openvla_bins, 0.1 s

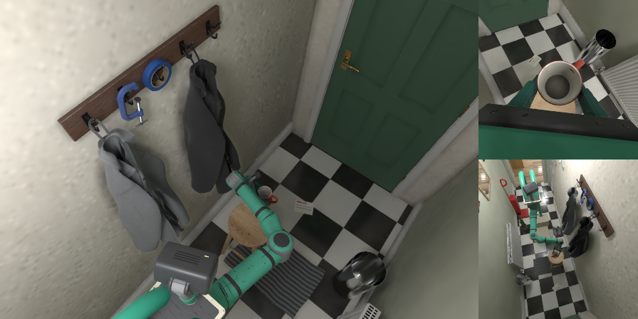R 139 197 1769, 58 37 73, 23 78 -58, 79. Camera 2482, -1 -51 -86

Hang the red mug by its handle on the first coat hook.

128 115 113 124 125 115 137
